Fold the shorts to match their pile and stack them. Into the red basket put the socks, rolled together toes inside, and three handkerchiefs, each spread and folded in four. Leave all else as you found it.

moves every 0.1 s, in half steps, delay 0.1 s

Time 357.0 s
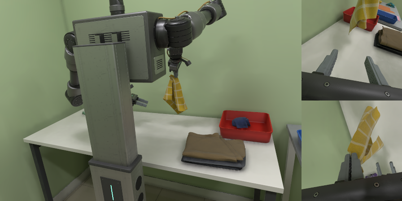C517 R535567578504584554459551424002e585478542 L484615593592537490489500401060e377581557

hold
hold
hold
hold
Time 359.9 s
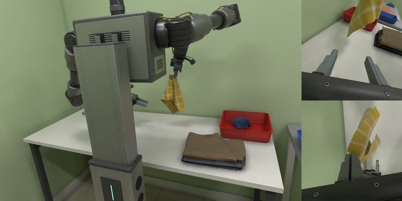C517 R534567578485584552489551415002e599486530 L485615592592538490489500401060e377581557

R493496501500456500500e535518458
R493498501501456502500
R494498500501456502500
R493498498500458500500
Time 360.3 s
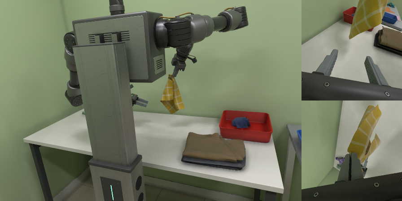C517 R532566578468584544518551416002e607491521 L484615592592537490489500401060e377581557

R494496500500458500500
R493496498500458500500
R493496498501456502500
R495498497500456500500
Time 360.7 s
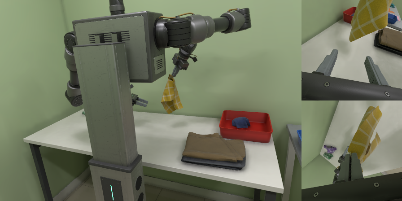C517 R531565578457584533541551425002e609493519 L484615593592537490489500401060e377581557

R496498498500456500500e494490508
R496498498500456500500
R496496498500458500500
R497496497500458500500
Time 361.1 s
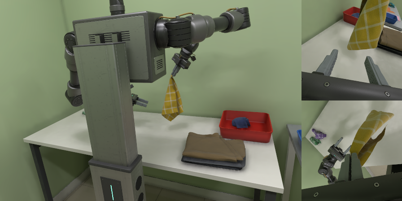C517 R530565578449584519562551440002e607491521 L485615593592537490489500401060e377582557

R499496498500460500500
R499498498500474500500
hold
R499500498500498500500
